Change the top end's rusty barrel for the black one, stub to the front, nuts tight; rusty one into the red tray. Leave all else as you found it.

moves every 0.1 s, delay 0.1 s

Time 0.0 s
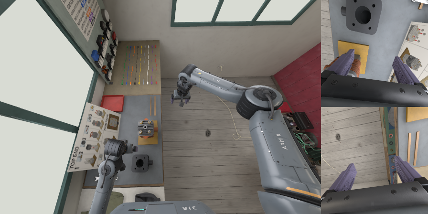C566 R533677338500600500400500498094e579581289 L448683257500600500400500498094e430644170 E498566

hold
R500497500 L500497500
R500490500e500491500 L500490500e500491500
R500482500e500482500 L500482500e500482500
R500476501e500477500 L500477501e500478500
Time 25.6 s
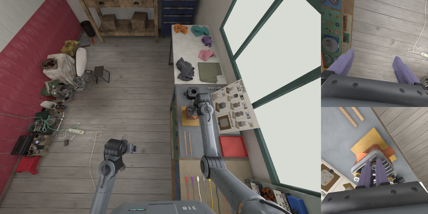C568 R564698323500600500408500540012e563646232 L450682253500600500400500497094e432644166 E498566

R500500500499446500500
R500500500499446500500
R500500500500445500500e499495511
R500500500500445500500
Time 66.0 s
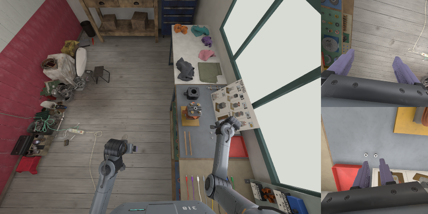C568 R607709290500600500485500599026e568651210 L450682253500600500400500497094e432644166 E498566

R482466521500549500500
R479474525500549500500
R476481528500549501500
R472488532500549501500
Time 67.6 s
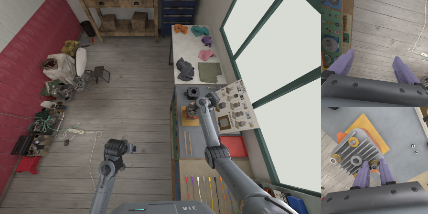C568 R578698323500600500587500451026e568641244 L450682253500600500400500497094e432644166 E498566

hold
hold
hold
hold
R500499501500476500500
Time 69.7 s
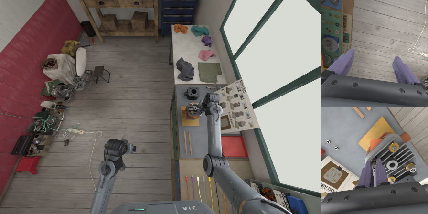C568 R579698323500600500412500547012e566646233 L450682253500600500400500497094e432644166 E498566

R500499500499445500500
R500499500500446500500
R500499500500446500500
R500499500500446500500e501495511
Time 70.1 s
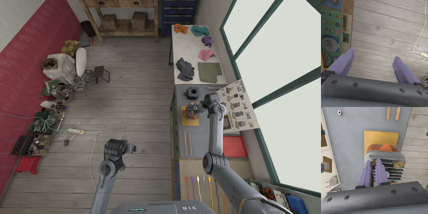C568 R578698323500600500406500467012e566645235 L450682253500600500400500497094e432644166 E498566

R500499500500446500500
R501499500500445500500
R501499500500445500500
R501499500500445499500
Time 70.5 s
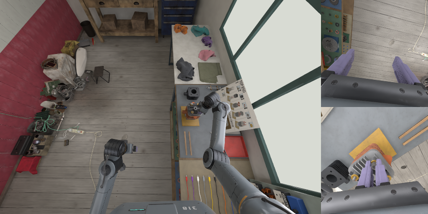C568 R578698323500600500462500408012e566643240 L450683253500600500400500497094e432644166 E498566

R501499500500446499500e503496509
R501499500500446500500e502498505
R501499500500445500500e501499502
R501499500500445500500e500500500
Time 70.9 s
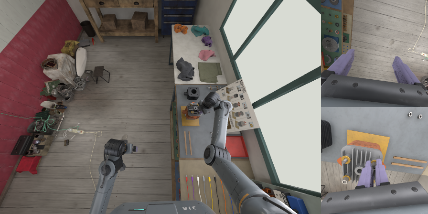C568 R578698323500600500543500410012e568641243 L450682253500600500400500497094e432644166 E498566

R501499501500449500510e500501500
R501499501500466500500
R501500501500484500500
hold
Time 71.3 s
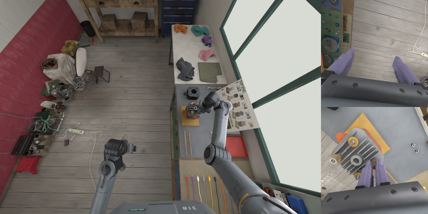C568 R578698323500600500588500452012e568641244 L450683253500600500400500497094e432644166 E498566

hold
hold
R499500499500500500500
hold
hold
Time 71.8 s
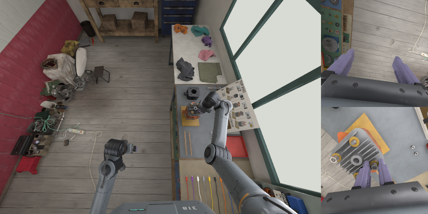C568 R579698323500600500589500454022e568641244 L450683253500600500400500497094e432644166 E498566

hold
R500500500500523500500
R500500500500546500500
R499500500500554500500
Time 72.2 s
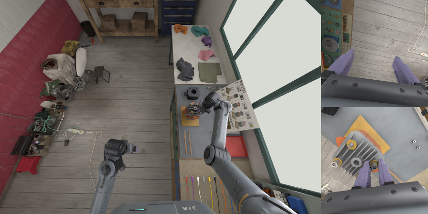C568 R579698323500600500575500434022e567642243 L450683253500600500400500497094e432644166 E498566

R500500500500555499500
R500500500500554499500
R500500500500554500500
R500500500501554500500
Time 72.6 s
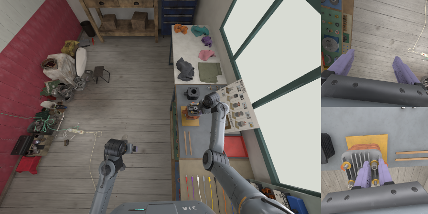C568 R579698323500600499502499400022e566644238 L450683253500600500400500497094e432644166 E498566

R500500500501554499500
R501500500500554499500
R500500501500554500500
R500500500500554500500
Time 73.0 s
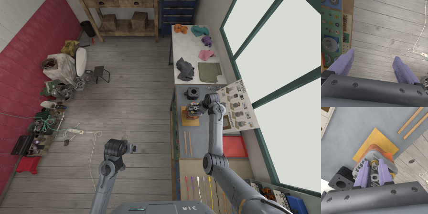C568 R579698323500600500427500431022e566646234 L450683253500600500400500497094e432644166 E498566

R500500499500554500500
R500500500500554500500
R500500500500554500500
R500500500500554500500
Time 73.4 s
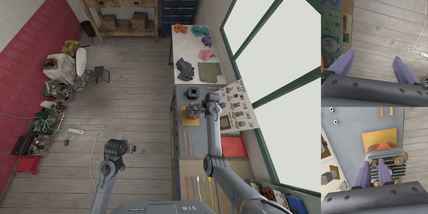C568 R578698323500600500400500507022e566646233 L450683253500600500400500497094e432644166 E498566

R500500500500554500500
R500500501500554500500
R500500501500554499500
R500500500500554499500
